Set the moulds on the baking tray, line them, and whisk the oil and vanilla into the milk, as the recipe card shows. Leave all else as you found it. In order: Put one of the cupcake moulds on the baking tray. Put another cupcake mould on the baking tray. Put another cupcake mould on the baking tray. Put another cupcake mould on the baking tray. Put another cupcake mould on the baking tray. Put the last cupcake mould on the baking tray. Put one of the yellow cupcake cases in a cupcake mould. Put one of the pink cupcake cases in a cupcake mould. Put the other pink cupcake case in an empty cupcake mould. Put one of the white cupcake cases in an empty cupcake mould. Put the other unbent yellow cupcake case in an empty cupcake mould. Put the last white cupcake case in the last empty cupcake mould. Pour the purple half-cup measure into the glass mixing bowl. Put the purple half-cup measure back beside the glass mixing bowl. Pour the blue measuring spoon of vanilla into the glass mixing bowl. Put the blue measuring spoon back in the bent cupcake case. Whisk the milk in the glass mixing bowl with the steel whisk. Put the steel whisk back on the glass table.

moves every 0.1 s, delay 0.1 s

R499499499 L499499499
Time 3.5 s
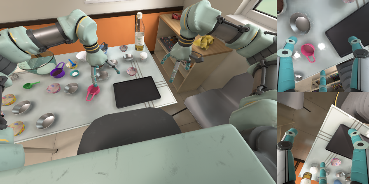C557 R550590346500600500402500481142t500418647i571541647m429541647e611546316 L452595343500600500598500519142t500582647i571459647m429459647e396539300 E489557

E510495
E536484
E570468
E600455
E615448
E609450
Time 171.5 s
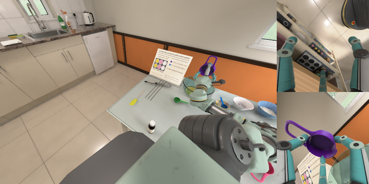C544 R614583383552476582525596512078t500448646i536521646m459524646e621593276 L375600137500600500577500564142t500582647i571459647m429459647e437554107 E460545

R505503505485501515500
R505505505484500516500
R505505506484500517500
R506506506484500517500
R506506506484500517500e504488509
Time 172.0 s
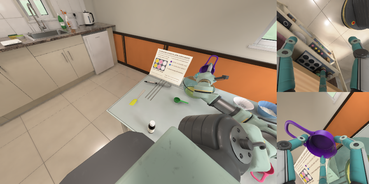C544 R616586385555507583503599490078t500448646i536521646m459524646e623589277 L375600137500600500577500564142t500582647i571459647m429459647e437554107 E460545

R506507505483500516500e503488510
R504508505483500517500e503488512
R503508504483500517500
R501509502484500517500
R499509499484500516500
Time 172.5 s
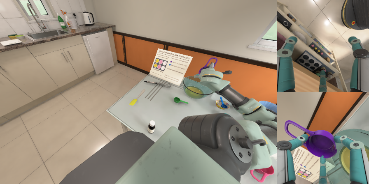C544 R618591387548541577478591465078t500448646i536521646m459524646e624583282 L375600137500600500577500564142t500582647i571459647m429459647e437554107 E460545

R498510498484500516500e502486511
R497511497484500517500e501487512
R497511498484500517500e501488512
R497512497484500517500i491493498m514487497e501486512
R497511497483500517500e501486512
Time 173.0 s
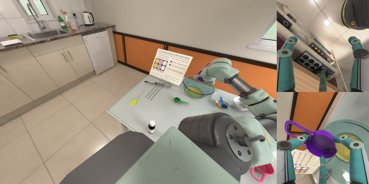C544 R617597386534569564457572445078t500448646i536521646m459524646e625576287 L375600137500600500577500564142t500582647i571459647m429459647e437554107 E460545

R497511496483500517500e500486513
R496510497484500516500e499486515
R496509497484500516500e499485515
R497506498484500516500e498485517
R500503497484500517500e497486518
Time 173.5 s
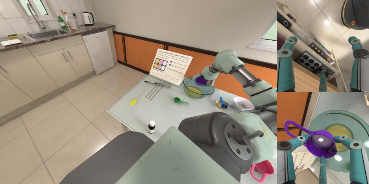C545 R615602384514589543442543431078t500448646i536521646m459524646e625570293 L375600137500600500577500564142t500582647i571459647m429459647e437554107 E460545

R504492485484501516500
R507482471485502515500
R508480458490502510500
R509484452e511495464
R509492448499501501500e511502454
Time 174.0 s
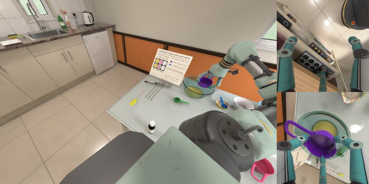C545 R617598373494597524435514426078t500448646i536521646m459524646e626563294 L375600136500600500577500564142t500582647i571459647m429459647e437554107 E460545

R510496446499501500500e509506450
R509501448499502500500
R508506451
R507517457500502501500
R506528463e495528461
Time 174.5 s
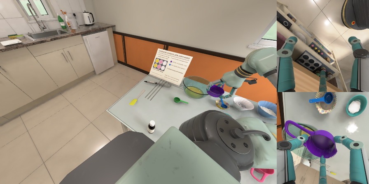C544 R621598350494597524433514427078t500448646i536521646m459524646e630565273 L375600137500600500577500564142t500582647i571459647m429459647e437554107 E460545

R504538476e492535474
R501543489499501500500e490538488
R499543503
R496541512
R496535517
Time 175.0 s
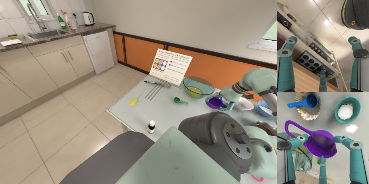C544 R622616343494597523432513428078t500448646i536521646m459524646e626579263 L375600137500600500577500564142t500582647i571459647m429459647e437554108 E460545

R496530516e491524513
R497521512
R498515508t500510499i494494498m511490498
R498508505t500503500i498498500m504497500
R499503502t500499500i501500501m499500500
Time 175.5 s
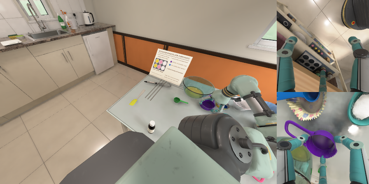C544 R621627348494597523432513428078t500447646i536521646m459524646e623589267 L375600137500600500577500564142t500582647i571459647m429459647e437554107 E460545

Rt500498500i502501501m498501500
Rt500497500i502502500m497501500
Rt500496500i503502500m496502500
Rt500492500i513508500m491505500
Rt500495500
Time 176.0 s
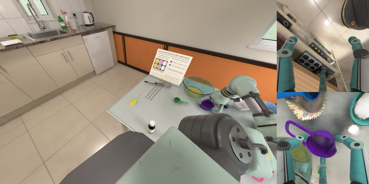C544 R621628349494597523432513428088t500442646i540523647m455526647e623589268 L375601137500600500577500564142t500582647i571459647m429459647e437554108 E460545

Rt500499500
hold
Ri502501500
hold
hold
